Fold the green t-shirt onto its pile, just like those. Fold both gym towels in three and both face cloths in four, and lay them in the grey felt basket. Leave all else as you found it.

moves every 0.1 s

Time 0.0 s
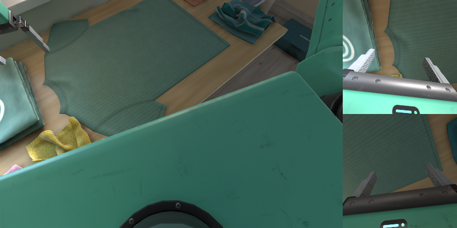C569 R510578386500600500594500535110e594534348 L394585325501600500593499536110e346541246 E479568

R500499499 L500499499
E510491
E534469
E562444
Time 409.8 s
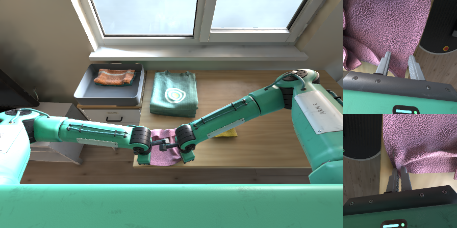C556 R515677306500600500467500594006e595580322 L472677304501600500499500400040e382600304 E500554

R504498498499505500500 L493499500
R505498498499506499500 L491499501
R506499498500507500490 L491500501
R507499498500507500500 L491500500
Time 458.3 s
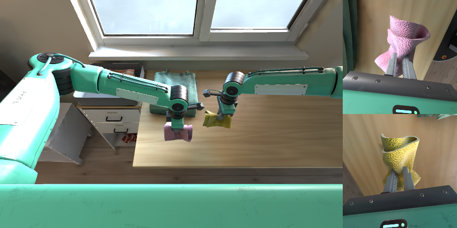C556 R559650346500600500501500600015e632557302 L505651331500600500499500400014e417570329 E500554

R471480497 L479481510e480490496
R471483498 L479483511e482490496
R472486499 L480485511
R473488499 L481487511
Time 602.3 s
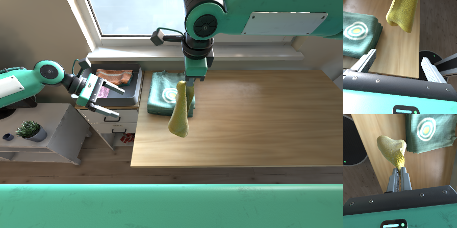C556 R515582333500598521500479598005e608530316 L452609335577564500501500400103e345565269 E500554

hold
hold
hold
hold
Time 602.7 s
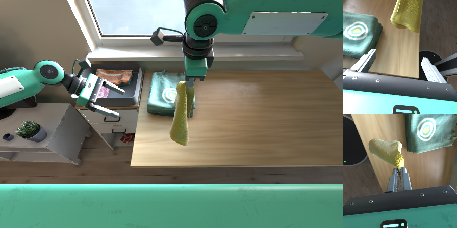C556 R515582333500598521500479598005e608530316 L452609335577564500501500400103e345565269 E500554

hold
hold
hold
hold
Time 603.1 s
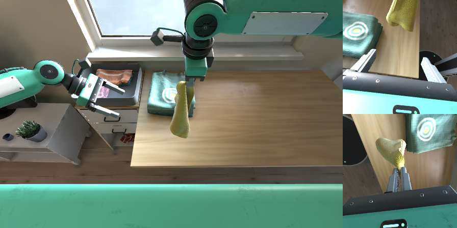C556 R515582333500598521500479598005e608530316 L452609335577564500501500400103e345565269 E500554

hold
hold
hold
hold
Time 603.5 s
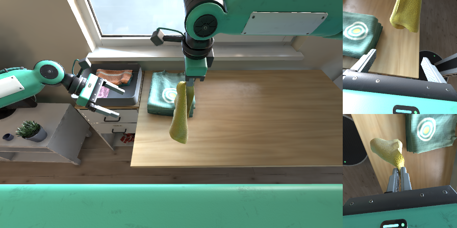C556 R515582333500598521500479598005e608530316 L452609335577564500501500400103e345565269 E500554

hold
hold
hold
hold
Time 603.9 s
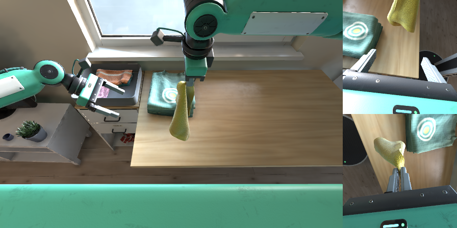C556 R515582333500598521500479598005e608530316 L452609335577564500501500400103e345565269 E500554

hold
hold
hold
hold
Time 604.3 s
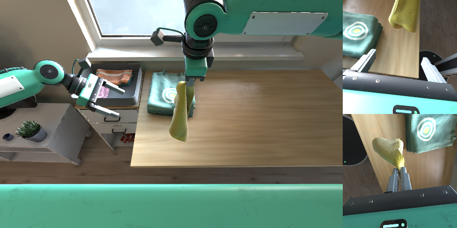C556 R515582333500598521500479598005e608530316 L452609335577564500501500400103e345565269 E500554

hold
hold
hold
hold
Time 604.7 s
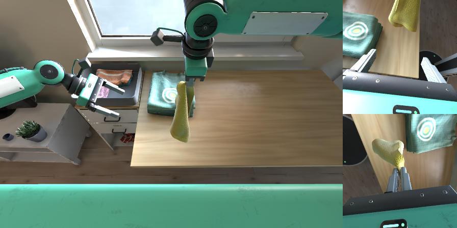C556 R515582333500598521500479598005e608530316 L452609335577564500501500400103e345565269 E500554

hold
hold
hold
hold
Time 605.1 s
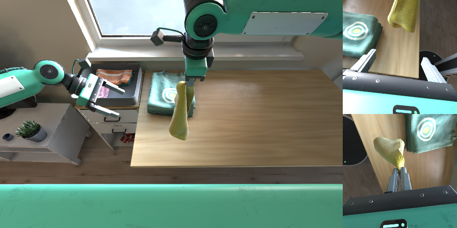C556 R515582333500598521500479598005e608530316 L452609335577564500501500400103e345565269 E500554

hold
hold
hold
hold
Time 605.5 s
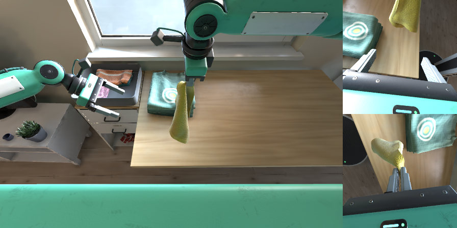C556 R515582333500598521500479598005e608530316 L452609335577564500501500400103e345565269 E500554

hold
hold
hold
hold
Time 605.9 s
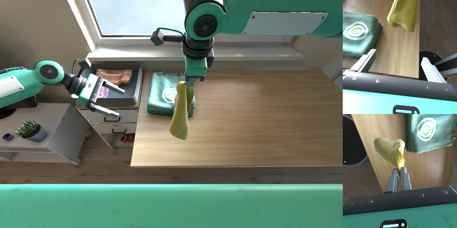C556 R515582333500598521500479598005e608530316 L452609335577564500501500400103e345565269 E500554

hold
hold
hold
hold
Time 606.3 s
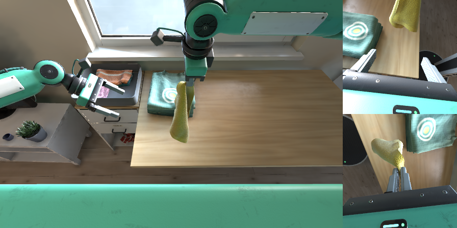C556 R515582333500598521500479598005e608530316 L452609335577564500501500400103e345565269 E500554

hold
hold
hold
hold
